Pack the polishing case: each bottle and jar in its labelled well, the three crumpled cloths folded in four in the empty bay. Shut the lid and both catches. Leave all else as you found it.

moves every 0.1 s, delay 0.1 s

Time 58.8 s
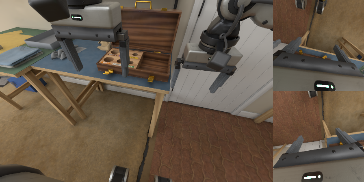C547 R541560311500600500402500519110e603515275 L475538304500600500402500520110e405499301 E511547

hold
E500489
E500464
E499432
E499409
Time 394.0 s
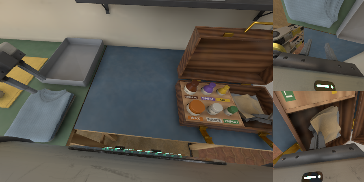C558 R625612289505586550508450586003e622520205 L412575303534594497509500600045e367526238 E505558

hold
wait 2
R500499499500500500508
R500497498500500500520
R500495497
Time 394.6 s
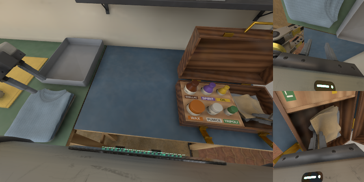C558 R625611289505586550508450586011e622519204 L412575303534594497509500600045e367526238 E505558

R499492495499500500500
R499489493
R499487492500500500504
R499485493499500500500e493495487
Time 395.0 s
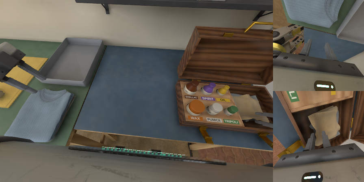C558 R625608287505587549508450586023e620517201 L412575303534594497509500600045e367526238 E505558

R500482495497500501500e494496490
R501476500495500501500
R500471503493500501500
R500469504492500501500
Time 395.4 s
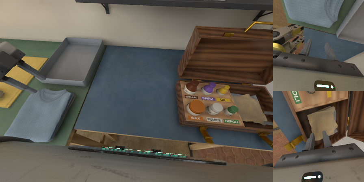C558 R625599285504589546508454588027e618515197 L412575303534594497509500600045e367526238 E505558

R500470504492500501503
R500476504494500500500
R500483503496500500500
R501491502
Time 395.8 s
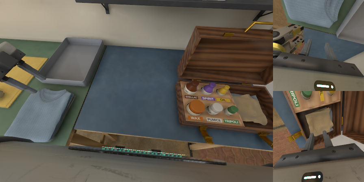C558 R624587286503593536509464593030e618513198 L412575303534594497509500600045e367526238 E505558

R501497501
R500500501500500500500
hold
R500500500
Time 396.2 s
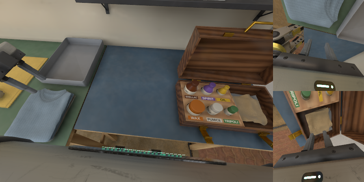C558 R625584287503594534509466594030e619513199 L412575303534594497509500600045e367526238 E505558

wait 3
E508498
E531491
E563480
E596469
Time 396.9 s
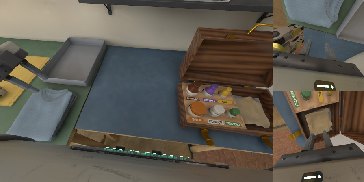C557 R627585282505594534513466593030e617514194 L415575306534594496513500599045e368526243 E507557

E620461
E630458
E623461
E601468
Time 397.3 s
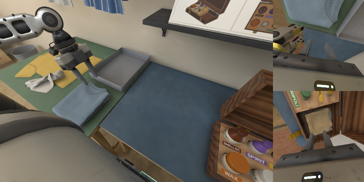C549 R634587216519594528553466578030e587516142 L457578333529594481556500583045e386528298 E534549

E566479
hold
hold
hold
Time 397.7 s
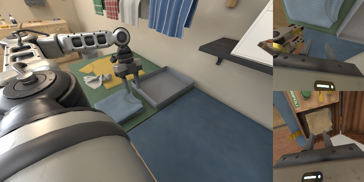C542 R621589168528594520577466554030e550518115 L495580340520594472582500558045e416531331 E554542

hold
hold
hold
R499498503500500501500 L497500503500498501500
R497495507499500501500 L492501507501495501500
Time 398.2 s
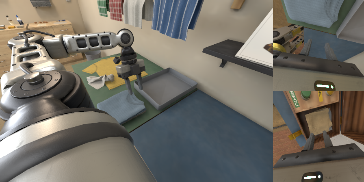C542 R620589166528594519578466553030e548519114 L496580340520594472582500557045e417531332 E555542

R494490514498500502500 L485502513501492502500
R491486519498500504500e509506501 L479502519502489502500
R490482524497500505500 L474502524502485502500e485505483
R489480528496500505500 L470502526502483503497
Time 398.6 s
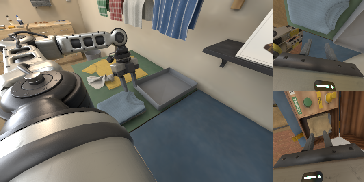C542 R617584173524596517579471554030e551520115 L489581346521595477573501568045e414531328 E555542

R487479530497500505500 L468503528503483503500
R487480529497501505500 L469504527503483503500
R488483526497503505500 L471503525502483503500
R489487524498506504500 L474503523502484503500
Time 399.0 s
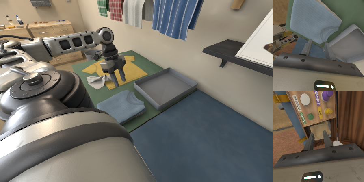C542 R611575185517598511581480554030e561523118 L475582358522597486553501585042e408532321 E555542

R489491521499510504500 L477505520502486503500
R490495518500514504500 L480505517501487502500
R490498516500516503500 L482505515500488502500e498503496
R490499515500517503500 L483505514500488502500
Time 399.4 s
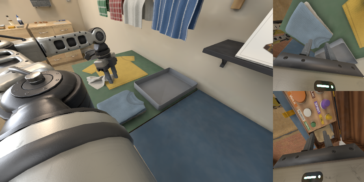C542 R607572194513599507591485540030e572527123 L465584367521597492533501594042e405531318 E555542

R490499515500518503500 L484505514501488502500
R490499515500518503500 L483506514501488502500
R490500514500518503500 L483506514500488502500
R489500514500518503500 L483506514500488502500
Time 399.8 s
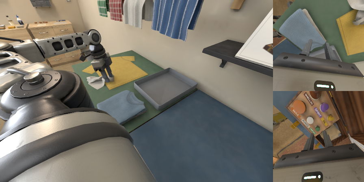C542 R602572201510599504598490514030e579530129 L458587373519598496515501599042e405532317 E555542

R489499515500518503500 L484505514500488501500
R490499515500518503500 L484505514500488501500
R490499515500518503500 L483505514501488502500
R490499515500518503500 L483505514501488502500
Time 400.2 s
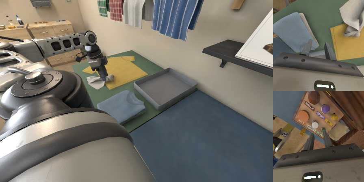C542 R597571207506600502599494487030e586533135 L451589379518598499497501600042e405531317 E555542

R489499515500518503500 L483506514500488502500
R489500515500518503500 L483506513500488502500
R489500515500517503500e512502518 L484506513500488502500e503504502
R490500515500517502500e511501518 L484506513500488502500
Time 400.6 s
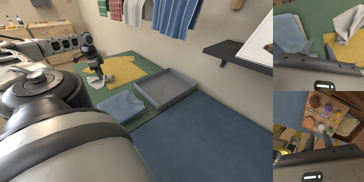C542 R592571214502600500592498461030e592536143 L443591385515599502478501598042e405530318 E555542

R490501515499518502500e511503519 L485507512500489502500
R489503514499518503500e509503517 L487508510500489501500
R489503514499518503500 L488510509500489501500e502502503
R489503514499518503500 L489511509500490502500
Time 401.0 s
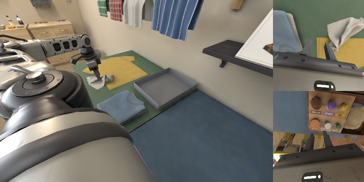C542 R588572220498600499578501438030e597537151 L437595390512599504462501592042e406531320 E555542

R489504514498518503500e508501517 L489511508500490502500
R490504514498518502500e507495515 L489510507500489501500
R489504514499518502500e506495514 L489511507499489501500
R489504514499518502500e505498515 L489511508499490501500
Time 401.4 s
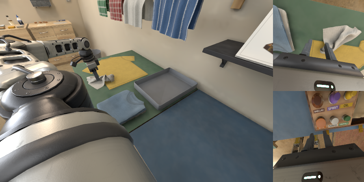C542 R583573226494600497558501419030e600537159 L432599393509599506447500585042e408531322 E555542

R489504514499518503500e505501515 L489511508499490501500e506501506
R489505514499517503500 L489511508500489501500
R489504514498517503500 L489511508500489502500
R490503514498518502500 L490511507499490502500
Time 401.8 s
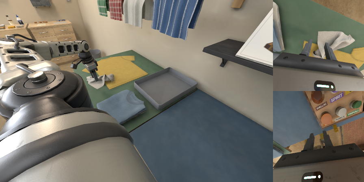C542 R578574232489599497535501406030e603537165 L427604397507600506434500575042e410531325 E555542

R490504513499518502500 L491514506499491501500
R490504512499517503500 L492515506499492501500
R492504510500515503500 L493515505499494501500
R494503508500512502500 L496514503500497501500
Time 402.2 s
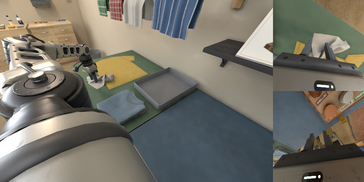C542 R574576238485599499509500400030e604538172 L423610399504600504425500566042e414532329 E555542

R496502506500509502500 L497510502500498501500
R498501504500506501500 L498506501
R499501501
L500501500
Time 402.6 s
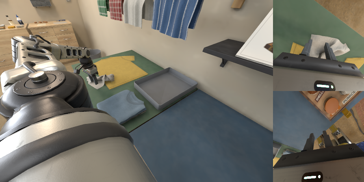C542 R572577240483599500497500400030e604539173 L422614400503600504423500564042e416532331 E555542

R500500500
hold
L500501500
L500503500
L500505500
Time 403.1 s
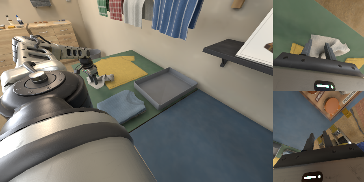C542 R572577240483599501497500400030e604539173 L422614400503600504423500564042e417532331 E555542

L500509500499499501500
L500512500498499501500
L501513501
L500512501499500501500
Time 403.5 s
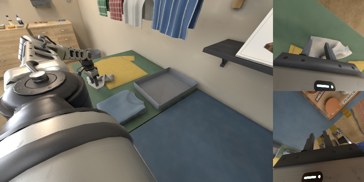C542 R572577240483599501497500400030e604539173 L422619400502600502423500563042e419533333 E555542

L500509501499499501500
L500506500
L500503500
L500501500
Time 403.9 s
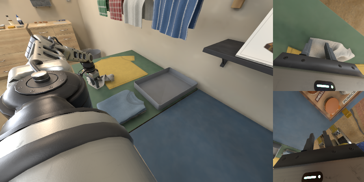C542 R572577240483599501497500400030e604539173 L422622400501600501422500563042e423533336 E555542

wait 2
L500501500
L500502500
L500502500
L500502500
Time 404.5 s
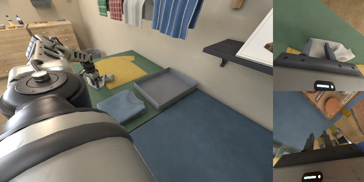C542 R572577240483599501497500400030e604539173 L422623400501600501422500563042e423533337 E555542

L500502500
hold
L500500500500500500494
L500501500
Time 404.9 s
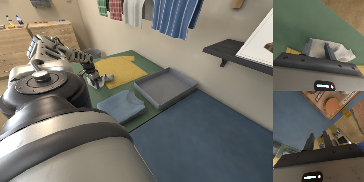C542 R572577240483599501497500400030e604539173 L422624400501600501422500563042e424533337 E555542

hold
L500502500
L500502500500500500495
hold
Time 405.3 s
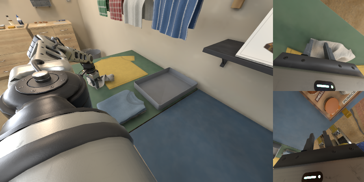C542 R572577240483599501497500400030e604539173 L422624401501600501422500563036e424533337 E555542

hold
hold
L500502500500500500495
hold
hold
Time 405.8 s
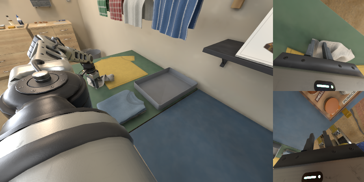C542 R572577240483599501497500400030e604539173 L422624401501600501422500563026e424533337 E555542

hold
L500503500500500500495
hold
L500502500
hold
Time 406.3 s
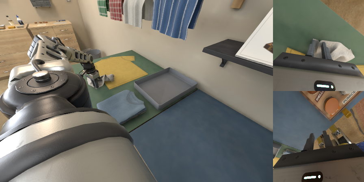C542 R572577240483599501497500400030e604539174 L422624401501600501422500563021e424534337 E555542

L500502500500500500495
hold
hold
hold
L500503500500500500495
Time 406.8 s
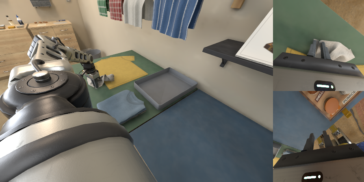C542 R572577240483599501497500400030e604539173 L422624401501600501422500563017e424534337 E555542

hold
hold
L500502500
L500502500500500500494
L500503500500500500494
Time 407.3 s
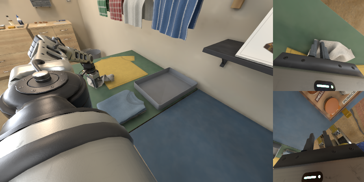C542 R572577240483599501497500400030e604539173 L422624401501600501422500563012e424534337 E555542

hold
hold
L500502499
hold
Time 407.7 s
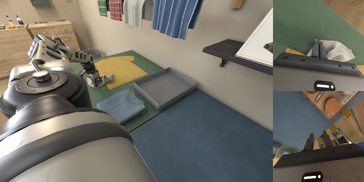C542 R572577240483599501497500400030e604539174 L422624401501600501422500563002e424534338 E555542

hold
L500503500
hold
L500502499
